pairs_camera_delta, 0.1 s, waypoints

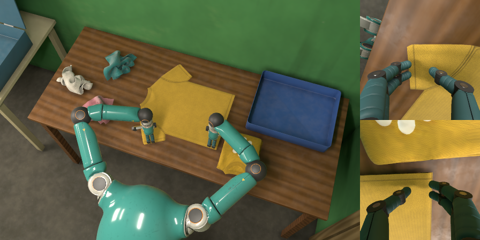R 179 107 1879, 3 45 89, -34 85 -41, 34, tips 0 -26 146, 12 25 147, -12 25 147. L -159 84 1911, 3 46 89, -14 -88 45, 33, tips 0 26 145, 12 -24 146, -12 -24 146. Base. Camera 1775, -3 -46 -89

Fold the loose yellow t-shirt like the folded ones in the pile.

R: position x=+0 y=+4 z=+7 grip=+1 thumb thumb_x=+0 thumb_y=+0 thumb_z=+0 index index_x=+0 index_y=+0 index_z=+0 middle middle_x=+0 middle_y=+0 middle_z=+0 | L: position x=+0 y=+4 z=+7 rotation rx=+0.1 ry=+0.0 rz=+0.4 thumb thumb_x=+0 thumb_y=+0 thumb_z=+0 index index_x=+0 index_y=-1 index_z=+0 middle middle_x=+0 middle_y=-1 middle_z=+0 | base forward=+0 left=+0 turn_left=+0.0
